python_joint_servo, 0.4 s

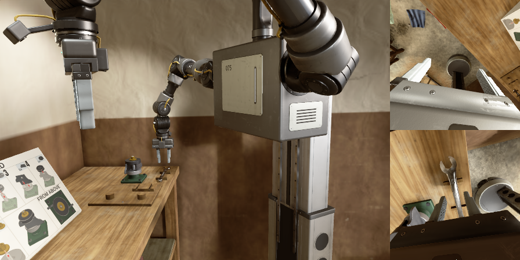R joints 14 103 -77 99 -27 5 30, 166 -692 82, 0 0 -100, -87 49 0, 42. L joints 129 15 -128 78 -74 42 146, 594 219 438, 0 0 -100, 0 -100 0, 110. Torso joints 879. Base. Camera 621 732 489, -41 -90 -16, -91 42 -4
right.servo_j([0.242, 1.804, -1.345, 1.722, -0.468, 0.087, 0.518])
right.gripper.move(0.042)
left.servo_j([2.251, 0.270, -2.230, 1.358, -1.288, 0.728, 2.543])
left.gripper.move(0.110)
torso.move(0.879)
base.move(0.000, 0.000, 0.000)

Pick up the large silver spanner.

right.servo_j([0.247, 1.825, -1.334, 1.738, -0.482, 0.094, 0.523])
left.servo_j([2.269, 0.258, -2.240, 1.338, -1.301, 0.754, 2.522])
torso.move(0.868)
